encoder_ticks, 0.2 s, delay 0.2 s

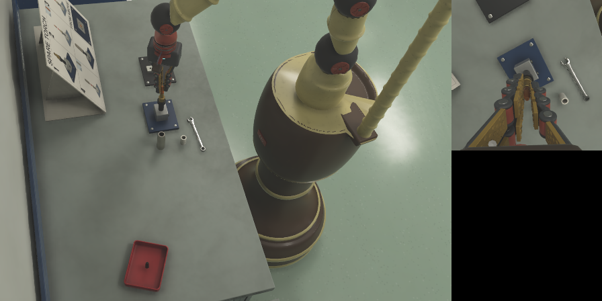R joints 20 6 32 98 0 45 104, 509 -176 161, -1 1 -100, -82 57 1, 8. Torso joints 251. Base. Camera 932 759 1432, -33 -43 -84, -90 42 14
2279,2112,2411,3164,2050,2558,3235,8,251,0,0,2048

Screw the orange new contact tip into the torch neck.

2274,2104,2413,3172,2052,2553,3853,0,251,0,0,2048
